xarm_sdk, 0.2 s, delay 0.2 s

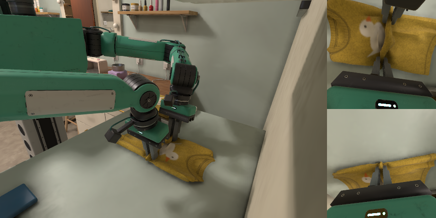R 614 17 19, 1 21 -98, -100 2 0, 9. L 617 129 18, 0 -21 -98, -100 4 -1, 9. Base. Camera 852 -297 360, -49 75 -44, 83 56 3
right.set_servo_cartesian([613.5, 17.1, 19.0, -179.9, 12.1, -91.4])
right.set_gripper_position(73)
left.set_servo_cartesian([617.1, 128.6, 18.0, -179.6, -12.0, -92.1])
left.set_gripper_position(69)
base.move(0.0, 0.0, 0.0)

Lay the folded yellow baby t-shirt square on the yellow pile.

right.set_servo_cartesian([616.6, 17.2, 18.1, -180.0, 11.9, -91.4])
right.set_gripper_position(69)
left.set_servo_cartesian([619.0, 129.0, 16.1, -179.5, -11.9, -92.1])
base.move(0.0, -0.1, 0.0)
